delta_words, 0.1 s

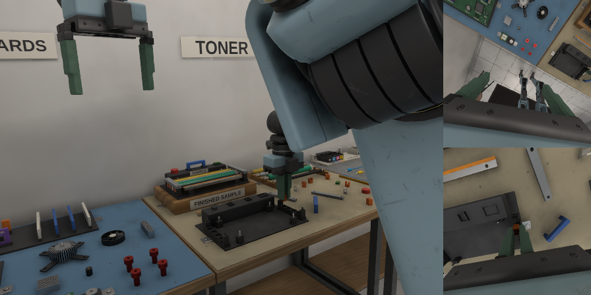R 164 329 861, 0 100 0, 86 0 51, 11. L -166 -2 500, 0 100 0, 69 0 73, 110. Base. Camera 384, -1 21 98, 100 5 0

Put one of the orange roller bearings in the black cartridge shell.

R down 3 away 1 close 11 L right 0 B500500500
